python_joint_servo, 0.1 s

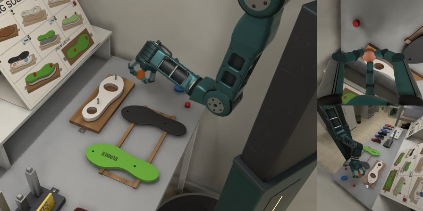R joints -21 -1 104 -47 -74 -91, 481 53 96, 41 5 -91, -49 85 -18, 29, tips 0 -26 152, 19 11 152, -18 11 152. Torso joints 779. Base. Camera -366 593 934, 57 -43 -71, -54 -84 8
arm.servo_j([-0.360, -0.024, 1.813, -0.817, -1.295, -1.596])
arm.gripper.move(0.029)
arm.move_thumb(0.000, -0.026, 0.152)
arm.move_index(0.019, 0.011, 0.152)
arm.move_middle(-0.018, 0.011, 0.152)
torso.move(0.779)
base.move(0.000, 0.000, 0.000)

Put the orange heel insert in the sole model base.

arm.servo_j([-0.435, -0.116, 1.861, -0.916, -1.173, -1.419])
arm.gripper.move(0.015)
arm.move_thumb(0.000, -0.011, 0.146)
arm.move_index(0.001, 0.001, 0.142)
arm.move_middle(0.000, 0.000, 0.142)
